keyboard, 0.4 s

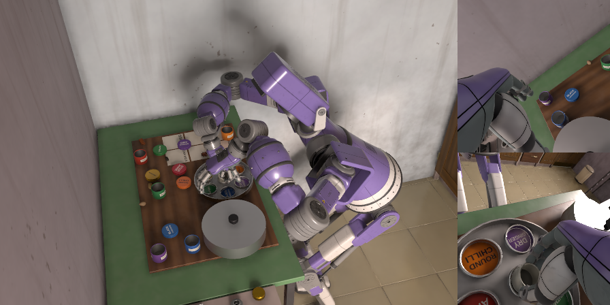R -81 1347 1381, -10 99 11, 66 15 -74, 33, tips 15 20 125, 24 68 125, 6 68 125, -11 43 56. L -80 1100 1098, 0 100 0, 98 0 18, 96, tips 15 12 123, 21 -106 124, 4 -106 125, -13 -107 122. Base. Camera 1396, -3 67 75, 100 5 0

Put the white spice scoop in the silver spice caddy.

R> a3 f5 w3 k5 l5 x15
